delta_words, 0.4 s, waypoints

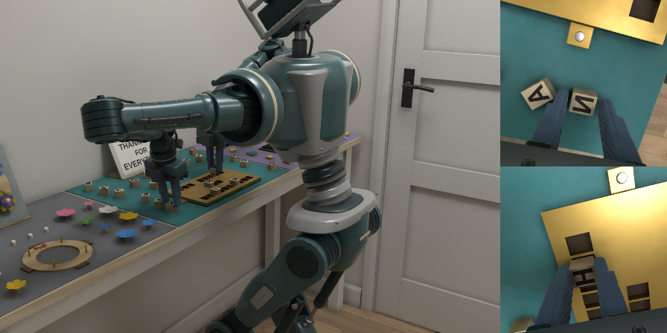R -108 572 1737, 1 100 0, 82 -1 -57, 23. L -211 578 1462, 9 99 14, 83 0 -55, 32. Base. Camera 609, 0 31 95, 100 0 0

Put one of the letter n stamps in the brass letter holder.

R down 8 close 10 L down 8 tipaway 0 close 16 B500500500
